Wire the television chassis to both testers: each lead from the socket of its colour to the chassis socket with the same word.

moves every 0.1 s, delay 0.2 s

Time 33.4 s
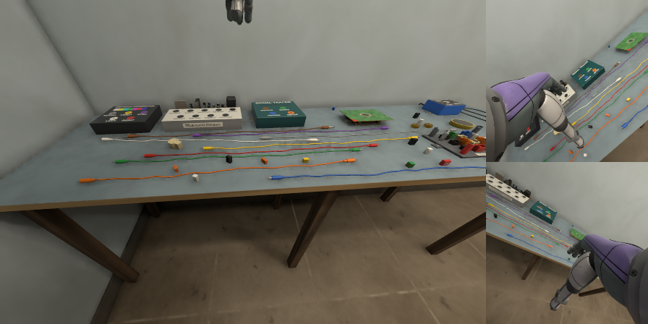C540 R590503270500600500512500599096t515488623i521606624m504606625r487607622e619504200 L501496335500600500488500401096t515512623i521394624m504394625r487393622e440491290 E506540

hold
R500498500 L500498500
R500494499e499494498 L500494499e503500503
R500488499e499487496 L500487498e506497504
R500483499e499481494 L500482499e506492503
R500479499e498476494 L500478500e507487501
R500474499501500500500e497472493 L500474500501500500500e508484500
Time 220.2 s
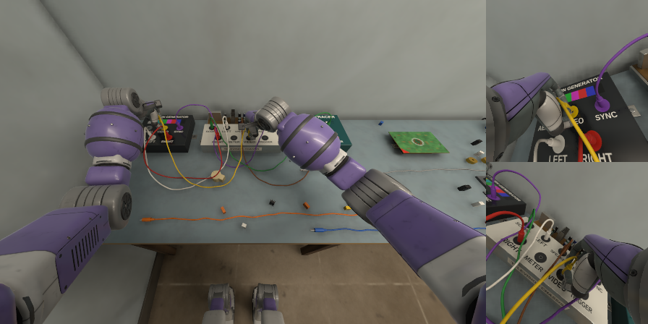C555 R508615361491599507482492598000t516536606i520557609m507545563r490543556e569579279 L418615375507600505527503404001t518465606i518443608m506455562r490456555e428582277 E500555

R501503500t503513493 L501504499
R501506499 L501507498t503475483
R500507499t503515491i501485490m500500501 L501509498
R500507499t504518489i502482488r500500501 L501509499
R500506499t504520487i503480486
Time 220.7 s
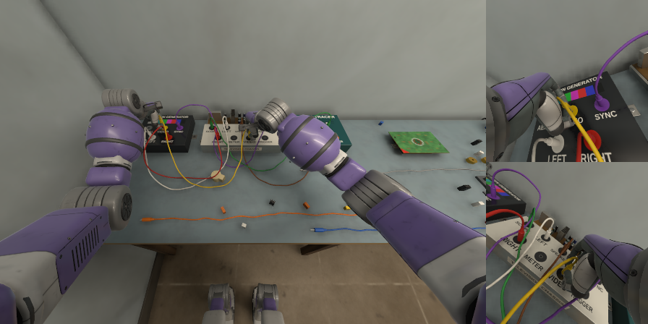C555 R509616361491599507482491598000t516535606i520557609m507545562r490543555e569579279 L418616375507600505527503404000t518465607i518443608m506455562r490456555e428582276 E500555

Rt505523485i504478484
Rt504525483i505477482
Rt504526482i506476481
Rt503521486i505479485 Lt502479487i505520486
R500502500t501509496i502491496 L501504499t501491496i502509496
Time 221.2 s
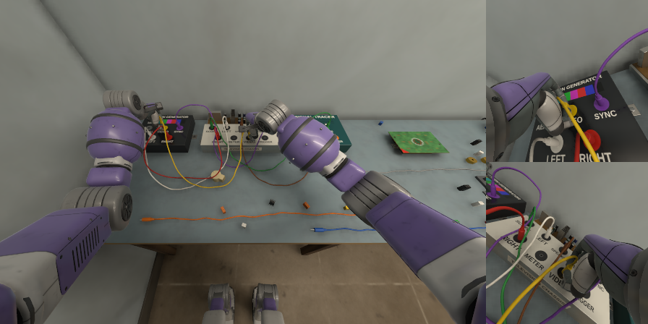C555 R509616361491599507482491598000t517536606i518557608m507545563r490543556e569580279 L418616376507600505527503404000t518465606i518443608m506455562r490456555e428582276 E500555

R500501500t500499500i500500501 L501501499t500501500i500500501
Rt500498500i500501500 Li500499500
R500500499t500498500i499502500 L501499499t500502500i499498500
R499494499499500496500t500497500i499502499 L501494500500500504500t500503500i499498499
R498488500498500492500t500495501i499506499m500500501r500499501 L501487500500500508500t500505500i499494499m500500501r500501501
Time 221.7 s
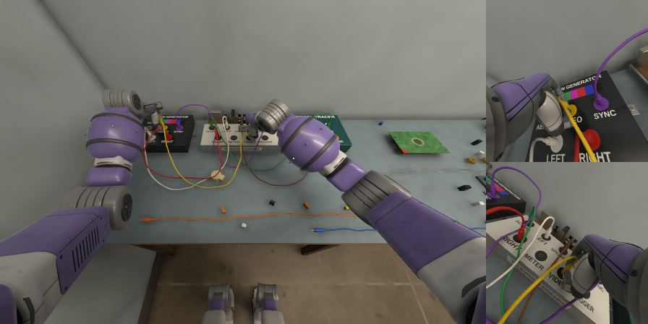C555 R509616360492599507482492598003t517534606i518558609m507545563r490543556e569580279 L419616375507600505527503404003t518466607i518441608m506455562r490456555e428582276 E500555

R498489501t500496500i499507499m500499505r500498505 L501487501500500507500i499494499m500501506r500502505
R499495500499500497500t501498500i500505499m500498507r500499505 Lt500502500i500496500m500500507r500503506
Ri500501500m500498508r500499505 Lm500500507r500502508
Rm499500506r500499505 Lm500500506
Rt500502500i500498500m499501505r500499505 Lt500498500i500502500m500501505r500500505
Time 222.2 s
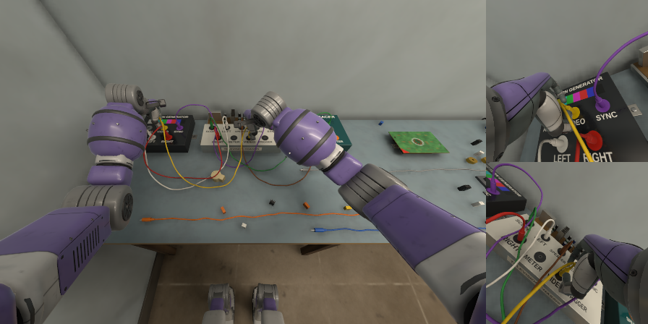C555 R508613360499600505481495598010t518529606i518565608m507543571r490541562e567577282 L419612375499600504527505404010t518470607i518435608m506456570r490460563e429582277 E500555

R501500501t500505500i501495500 Lt500495500i500505500
R502500502 L499501501
Ri500495500 L498501501i501505500
Ri500495500 Li501505500
Rt500501500i500495500 Lt500499500i501505500
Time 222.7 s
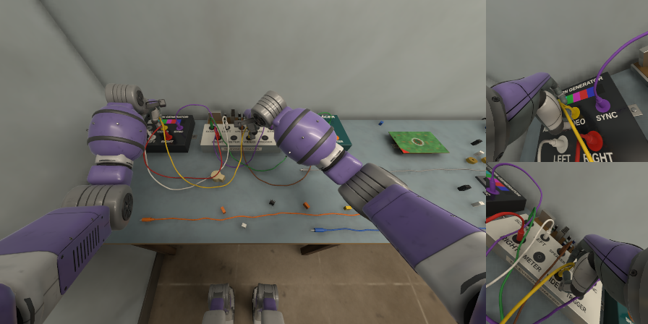C555 R509613361499600505481495598004t518534606i518560608m506544574r490541566e567577282 L418612375499600504527504404003t518466607i518440608m506457574r490459566e428581277 E500555

Rt500502500i501495500 Lt500498500i500505500
R500501500t500503500i501495500 L500501500t500497500i500505500
R500503500t500499499i500499499 L500502500t500497498i500504498r500500499
R500505499t501507495i501492494m500500498r500500499 L500506499m500500498r500500498
R500508499t502516489i503484488m500500497r500500497 L500509498r500500497
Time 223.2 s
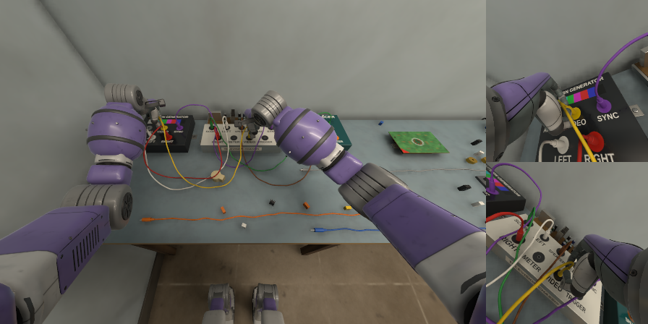C555 R509613361499600505481495598001t517534607i519556608m506544574r490541566e567577282 L418612376499600505527505404000t517465607i519445608m507457574r490459566e428581277 E500555

R500509499t504524485i505479485 L501511498t501494497i501504499m500500498
R501511498m500500497r500500497 L501512498m500500498r500500498
R501512498t503523485m500500497r500500497 L501514498t501493497
R501513498i505478484m500500497 L500516498t501492496i500505500r500500499
R501513498m500500497r500500497 L501516497i500506499m500500499r500500499
